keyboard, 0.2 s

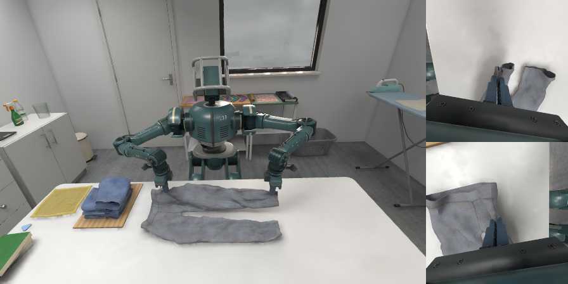R -261 688 825, 0 99 14, 5 -14 99, 3. L 252 684 777, 0 100 9, -10 9 -99, 5. Base. Camera 803, -2 46 89, 100 4 0

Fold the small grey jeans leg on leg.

R> a1 r7 s21 i3 e1 L> a1 r11 s19 i2
